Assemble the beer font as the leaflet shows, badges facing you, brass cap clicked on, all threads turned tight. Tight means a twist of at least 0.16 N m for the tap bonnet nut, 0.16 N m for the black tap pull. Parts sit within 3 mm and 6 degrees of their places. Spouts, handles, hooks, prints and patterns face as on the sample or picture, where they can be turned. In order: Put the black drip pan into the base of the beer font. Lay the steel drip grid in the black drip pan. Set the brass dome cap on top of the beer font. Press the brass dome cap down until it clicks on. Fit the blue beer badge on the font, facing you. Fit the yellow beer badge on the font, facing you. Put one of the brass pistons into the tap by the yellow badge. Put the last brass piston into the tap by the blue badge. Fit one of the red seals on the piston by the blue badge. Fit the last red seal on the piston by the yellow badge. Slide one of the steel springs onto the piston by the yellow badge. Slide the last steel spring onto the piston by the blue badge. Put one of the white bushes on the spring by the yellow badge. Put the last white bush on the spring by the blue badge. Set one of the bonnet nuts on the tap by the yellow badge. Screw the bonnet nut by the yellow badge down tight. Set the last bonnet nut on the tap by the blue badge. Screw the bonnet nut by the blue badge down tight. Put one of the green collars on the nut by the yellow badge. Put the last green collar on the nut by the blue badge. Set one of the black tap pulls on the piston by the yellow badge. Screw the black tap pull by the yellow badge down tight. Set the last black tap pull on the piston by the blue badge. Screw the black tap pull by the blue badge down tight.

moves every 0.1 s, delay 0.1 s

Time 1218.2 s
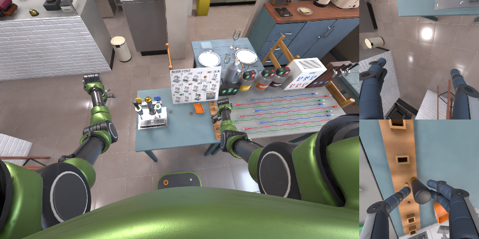C563 R575744369472596497404472490029t500476645i512522647m488522646e561646292 L375695386480588543504545411126t500575645i512426647m488426647e419633297 E494563

Rt500504500i500495500m500495500
Rt500504500i500495500m500495500
Rt500499501i500495500m500495500
Rt500503499i500497499m500498499
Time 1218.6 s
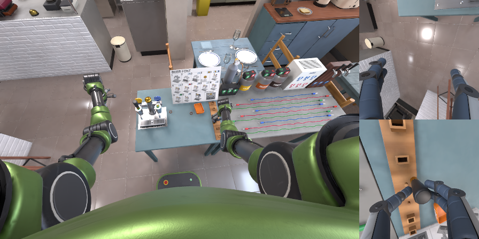C563 R575744369472596497404472490024t500477645i512519647m488518647e561646292 L375695386480588543504545411126t500575645i512426647m488426647e419633297 E494563

Rt500510496i500493497m500494497
R501494498t500517494i500489496m500490496
R501487499t500517494i500488496m500489496
R500481499500499500500m500488496
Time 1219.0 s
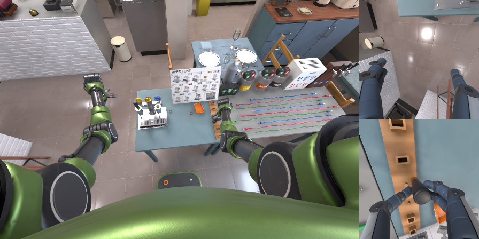C564 R575742368472596497404472490021t500480644i512518646m488517646e561647291 L375695385480588543504545411126t500575645i512426647m488426647e419633297 E494563

R498480499500496500500i500487495
R491481499500488500500
R481483499500480500500
R466481500500474500500
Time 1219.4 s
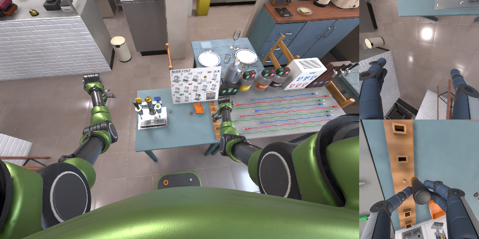C563 R572736369473596494406472479020t500480644i512517646m488517646e559649288 L375695386480588543504545411126t500575645i512426647m488426647e419633297 E494563

R453476502500472500500
R444473502500474500500
R441471504500477500500
R441471504500480500500
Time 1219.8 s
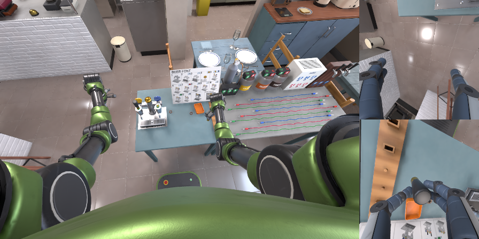C563 R555728370477596486417473451020t500480644i512517646m488517646e554650284 L375695386480588543504545411126t500575645i512426647m488426647e419633297 E494563

R441471505500482501500
R441471505500483501500
R442472506500483501500
R442472507500483501500
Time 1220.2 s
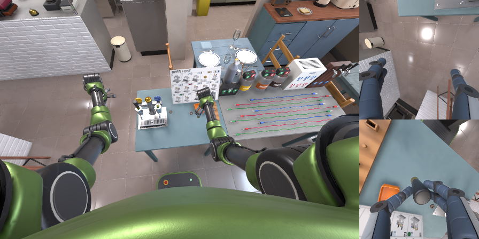C563 R534718372480596481430473434020t500480644i512517646m488517646e548649286 L375695386480588543504545411126t500575645i512426647m488426647e419633297 E494563

R442472508500484501500
R441472507500484500500
R441472507500484500500
R441472507500483500500
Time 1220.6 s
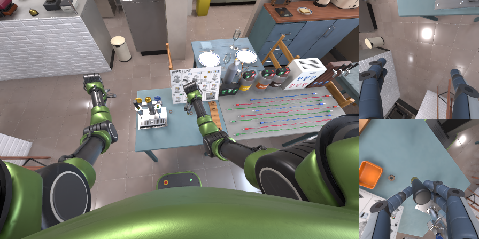C564 R514709375485596477445473421020t500480644i512517646m488517646e540646292 L375695386480588543504545411126t500575645i512426647m488426647e420633297 E494563

R441473508500483501500
R441474508500483501500
R441475508500482501500
R441475507500480501500
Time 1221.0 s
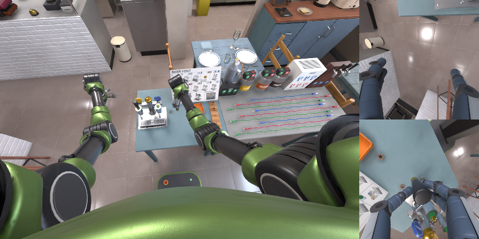C564 R491699379490596474465472410020t500480644i512517646m488517646e530639299 L375695385480588543504545411126t500575645i512426647m488426647e420633297 E494563

R440476507500478500500
R440477507500475500500
R441480506501471500500
R450484504501468501500
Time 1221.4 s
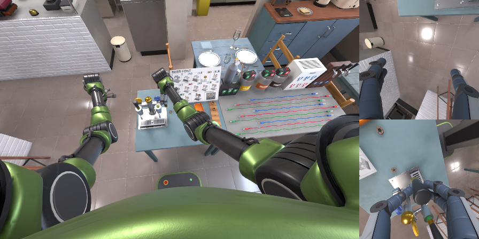C564 R472693382498596472490472405020t500480644i512517646m488517646e518628307 L375695385480588543504545411126t500575645i512426647m488426647e420633297 E494563

R461490502501467501500
R478495500500473501500
R490499499500481501500
hold
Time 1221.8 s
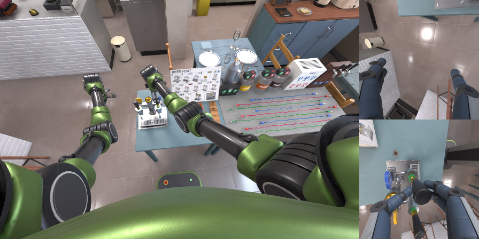C564 R462691382507596473523472407020t500480644i512517646m488517646e512620311 L375695385480588543504545411126t500575645i512426647m488426647e420633297 E494563

hold
hold
hold
hold
hold
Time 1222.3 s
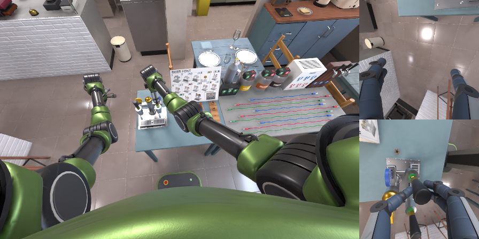C564 R461691383507596473526472408020t500480644i512517646m488517646e511620311 L375695385480588543504545411126t500575645i512426647m488426647e420633297 E494563

hold
R503498498
R503498497
R503498497500499500500
hold
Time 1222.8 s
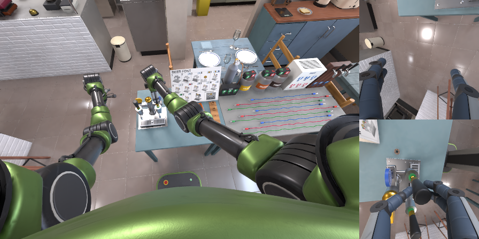C564 R462691382507596473526472407020t500480644i512517646m488517646e512620310 L375695385480588543504545411126t500575645i512426647m488426647e420633297 E494563

hold
hold
R502500499502500500500
R502501499503500500500
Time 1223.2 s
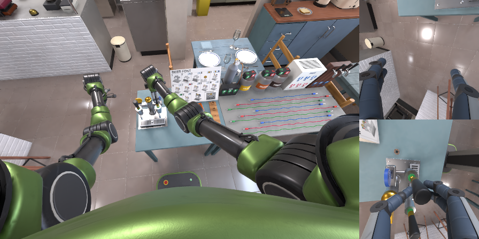C564 R462691382508596474527472408020t500480644i512517646m488517646e512621310 L375695385480588543504545411126t500575645i512426647m488426647e420633297 E494563

R502504498504500500500
R501504498504500500500
R501507498
R501507498
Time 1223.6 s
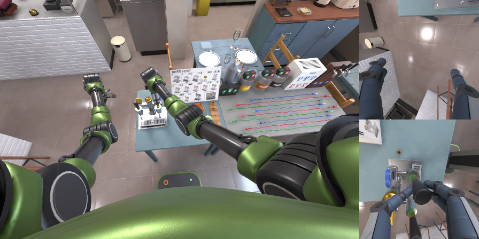C564 R462693382508597478526476407020t500480644i512517646m488517646e512623308 L375695385480588543504545411126t500575645i512426647m488426647e420633297 E494563

R501508499
R502507499
R502505499
hold
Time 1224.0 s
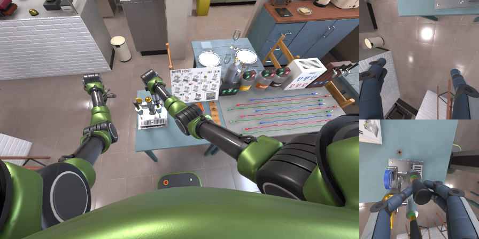C564 R462695383508597478527477406020t500480644i512517646m488517646e512622308 L375695385480588543504545411126t500575645i512426647m488426647e420633297 E494563

hold
hold
hold
R502501498500512500500
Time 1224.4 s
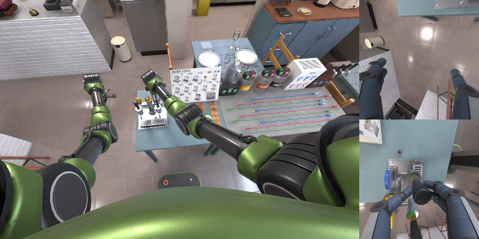C563 R462695383508597478526477406020t500480644i512517646m488517646e512622309 L375695386480588543504545411126t500575645i512426647m488426647e420633297 E494563

R502501498500525500500
R503501498499542500500
R504501498499554500500
R504501498499562501500
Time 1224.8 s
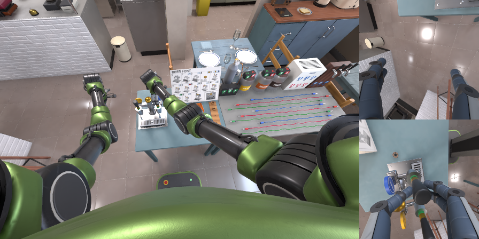C563 R462695383496597476478476406020t500480644i512517646m488517646e510620310 L375695386480588543504545411126t500575645i512426647m488426647e420633297 E494563

R504501498500563500500
R504500498500556500500
R504500497500546499500
R503500497500529500500
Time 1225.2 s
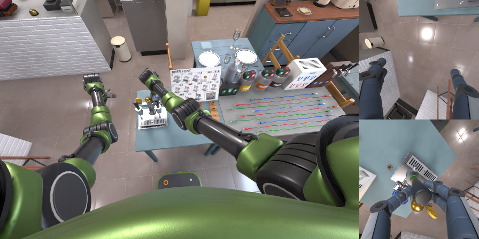C563 R462695383483597483429476434020t500480644i512517646m488517646e508615312 L375695386480588543504545411126t500575645i512426647m488426647e420633297 E494563

hold
R503500498500505500500
hold
hold
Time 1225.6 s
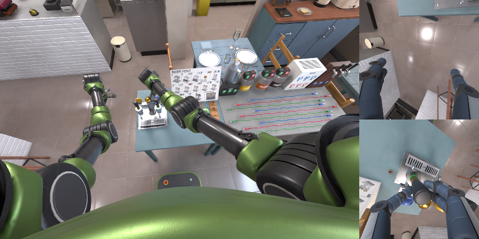C563 R462695383482597485421477443020t500480644i512517646m488517646e508615313 L375695386480588543504545411126t500575645i512426647m488426647e420633297 E494563

R502501498t500511496i500491497m500491497
R502501498500499500500t500504499i500497499m500497499
Rt500499500i500501500m500501500
R502500497500496500500t500498500i500502500m500502500
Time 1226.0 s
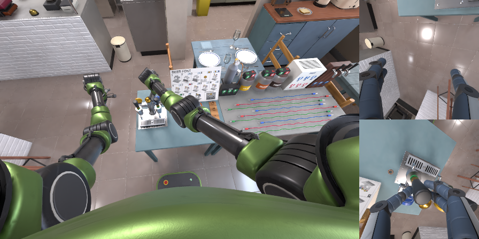C563 R462696383482597485422477442023t500479644i512519646m488519646e508614313 L375695386480588543504545411126t500575645i512426647m488426647e420633297 E494563

R502500497500487500500t500497500i500503500m500503500
R501499498499475501500t500496500i500504500m500504500
R501498499499460501500t500494500i500507500m500507500
R501498499499448501500t500495501
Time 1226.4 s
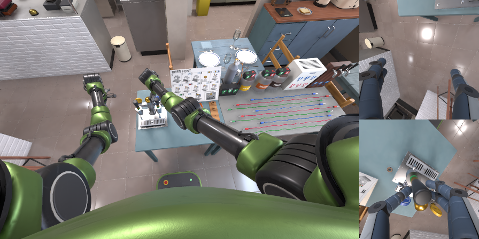C564 R462696382486597480439475425031t500475644i512523646m488523646e509616312 L375695385480588543504545411126t500575645i512426647m488426647e420633297 E494563

R501498499499440501500t500498501
R500498499499439501500
R501498499499446501500
R500498500500456501500
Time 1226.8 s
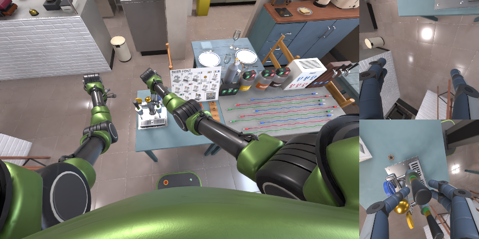C563 R462696382502596473503473404037t500472645i512527646m488526646e510618311 L375695385480588543504545411126t500575645i512426647m488426647e420633297 E494563

R501498500500472501500
hold
hold
hold
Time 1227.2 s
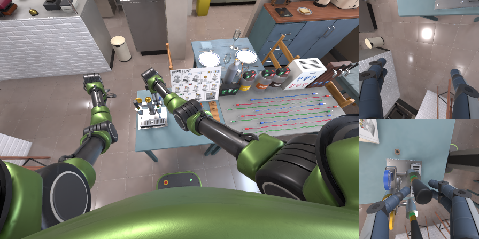C564 R462695383508596474526473407037t500473645i512527646m488526646e511618311 L375695385480588543504545411126t500575645i512426647m488426647e420633297 E494563

hold
Rt500505500i500496500m500496500
R502499498500501500500
Rt500505500i500496500
R502499498500502500500t500505500i500496500m500496500
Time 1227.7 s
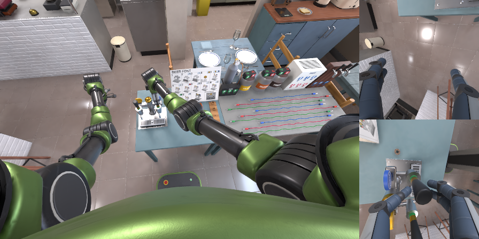C564 R462696383508596473525472407028t500478645i512523646m488523646e511619311 L375695385480588543504545411126t500575645i512426647m488426647e420633297 E494563

Rt500505500i500496500m500496500
R502498498500504500500t500505500i500496500
R502499498500514500500t500499500i500495500m500501500
R503499498500528500500t500506498i500496499m500496499
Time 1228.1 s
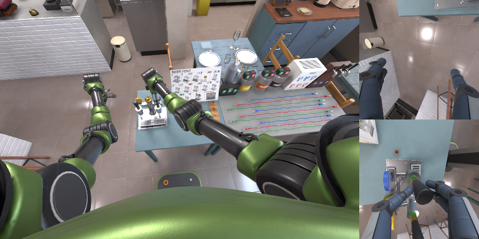C564 R462695383506596473520472406024t500480646i512521647m488521646e511618311 L375695385480588543504545411126t500575645i512426647m488426647e420633297 E494563

R504500498500546500500t500513495i500492497m500491497
R505500498500560501500t500516494i500491497m500489497
R505500497500569501500t500512496i500493498m500491498
R505499497500572501500i500492498
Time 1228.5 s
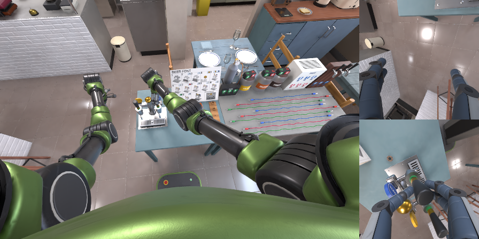C564 R462696383488596475460472413021t500482645i512520646m488521646e511618311 L375695385480588543504545411126t500575645i512426647m488426647e420633297 E494563

R504499496500572500500t500512496i500491497m500490497
R503499496500572500500t500514495i500490497m500488497
R502499496499572500500t500515494i500488496m500487496
R502499495499572500500t500516494m500486496
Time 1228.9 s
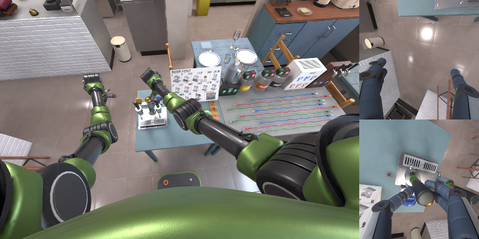C563 R463696382473596496405472485021t500482645i512519646m488521646e510617312 L375695385480588543504545411126t500575645i512426647m488426647e420633297 E494563

R502499495499572501500
R501499495500572501500
R501499496500572501500
R500499496499572501500
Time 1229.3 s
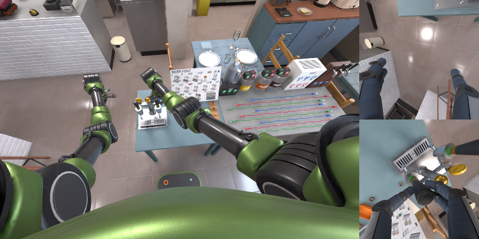C563 R462696382479596519428472563021t500482645i512519646m488521647e509616313 L375695386480588543504545411126t500575645i512426647m488426647e420633297 E494563

R500499497499572501500
R499499497499572501500
R500499498499572501500
R499498498500573501500
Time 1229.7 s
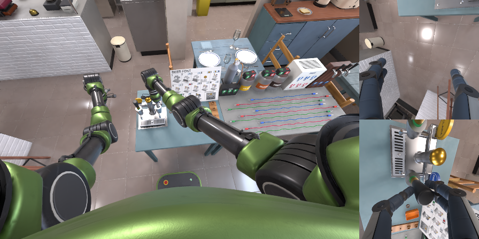C563 R462696382498596528491472596021t500482645i512519646m488520647e509614314 L375695386480588543504545411126t500575645i512426647m488426647e420633297 E494563

R500498499500573502500
R500499500500572502500
R500499500500572502500
R500499500500572501500
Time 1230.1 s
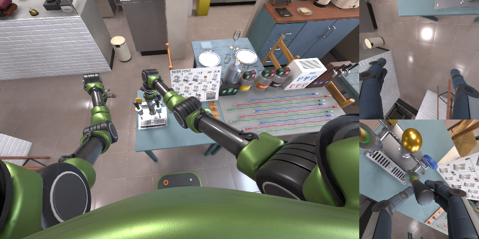C564 R462696382520596520568472568021t500482645i512519646m488520647e510616313 L375695385480588543504545411126t500575645i512426647m488426647e420633297 E494563

R501499500500572501500
R501499501500572501500
R502499501500572501500
R502499502500570501500
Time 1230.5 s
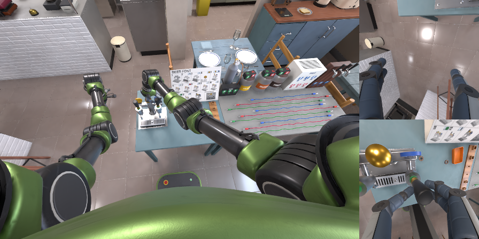C564 R462696382528596497596472492021t500482645i512519646m488520647e511617312 L375695385480588543504545411126t500575645i512426647m488426647e420633297 E494563

R502499501501562501500
R502499500501551501500
R502499499501532501500
hold
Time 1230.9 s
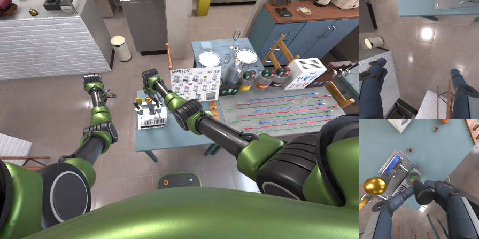C564 R462696383520596481570473434020t500482645i512519646m488520647e511619312 L375695385480588543504545411126t500575645i512426647m488426647e420633297 E494563

R502498498500504500500
hold
hold
Rt500511496i500491497m500489496
R501498498500499500500t500504499i500497499m500496499
